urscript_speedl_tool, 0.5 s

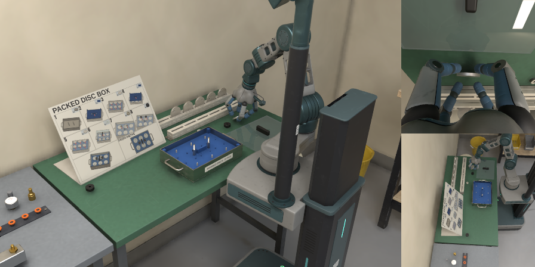R 178 984 1839, -19 96 20, -98 -20 2, 46, tips 0 -34 157, 32 0 157, 0 31 157, -31 0 157. Base. Camera 1022, 0 51 86, 100 0 0

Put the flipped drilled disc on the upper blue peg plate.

speedl(in_tool([-0.009, 0.010, 0.021, 0.32, 0.30, 0.00]), a=5)
rq_move(155)
set_thumb([0.000, 0.008, 0.003])
set_index([-0.010, 0.000, 0.002])
set_middle([0.000, -0.008, 0.002])
set_ring([0.010, 0.000, 0.002])
set_base([0.000, 0.000, 0.000])
